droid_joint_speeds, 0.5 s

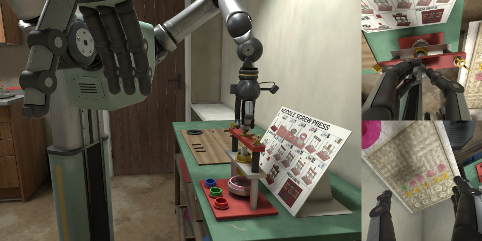R joints 5 138 -11 102 -73 46 13, 376 -546 439, 0 0 -100, 0 100 0, 126, tips 0 -75 145, 23 74 147, 0 74 147, -23 74 147. L joints 129 16 -128 113 -53 26 -74, 475 82 260, -1 1 -100, 25 -97 -1, 25, tips 0 18 144, 23 -9 144, 0 -25 148, -23 -10 144. Torso joints 749. Base. Camera 556 -786 469, -32 92 -22, 94 33 -1

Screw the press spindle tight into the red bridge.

[-0.01, 0.00, 0.00, 0.00, 0.00, 0.00, 0.00, 0.00, 0.000, 0.000, 0.000, 0.000, 0.000, 0.000, 0.000, 0.000, 0.000, 0.000, 0.000, 0.000, -0.01, 0.01, 0.02, 0.01, -0.02, -0.02, -1.47, 0.79, 0.000, 0.027, 0.010, 0.000, -0.003, 0.000, 0.000, -0.034, 0.010, 0.000, -0.004, -0.001, 0.000, 0.000, 0.000, 0.000]
